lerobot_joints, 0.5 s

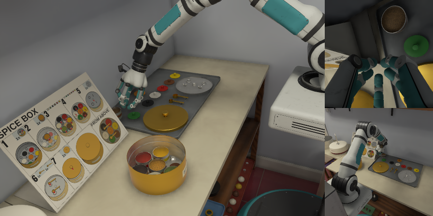R joints -12 46 84 37 37 139, 721 236 111, 22 42 -88, -86 -35 -38, 22, tips 0 -19 147, 18 -6 146, 11 15 147, -11 15 147, -18 -6 147. Torso joints 658. Base. Camera 1 960 708, 51 -68 -53, -83 -55 -9
{"j1.pos": -12.1, "j2.pos": 46.1, "j3.pos": 83.6, "j4.pos": 37.1, "j5.pos": 37.3, "j6.pos": 139.2, "grip.pos": 14, "thumb_x.pos": 0.0, "thumb_y.pos": -19.0, "thumb_z.pos": 146.9, "index_x.pos": 17.9, "index_y.pos": -5.8, "index_z.pos": 146.5, "middle_x.pos": 11.0, "middle_y.pos": 15.1, "middle_z.pos": 146.6, "ring_x.pos": -11.4, "ring_y.pos": 15.0, "ring_z.pos": 146.9, "little_x.pos": -18.4, "little_y.pos": -5.9, "little_z.pos": 146.8, "t1.pos": 658.2, "forward.pos": 0.0, "left.pos": 0.0, "turn_left.pos": 0.0}

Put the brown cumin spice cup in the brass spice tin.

{"j1.pos": -9.4, "j2.pos": 50.1, "j3.pos": 78.2, "j4.pos": 37.1, "j5.pos": 34.1, "j6.pos": 145.3, "grip.pos": 14, "thumb_x.pos": 0.0, "thumb_y.pos": -18.2, "thumb_z.pos": 146.1, "index_x.pos": 18.6, "index_y.pos": -6.2, "index_z.pos": 146.6, "middle_x.pos": 10.7, "middle_y.pos": 14.9, "middle_z.pos": 146.4, "ring_x.pos": -11.6, "ring_y.pos": 15.0, "ring_z.pos": 146.9, "little_x.pos": -17.8, "little_y.pos": -6.0, "little_z.pos": 146.2, "t1.pos": 658.2, "forward.pos": -0.1, "left.pos": 0.1, "turn_left.pos": 0.0}
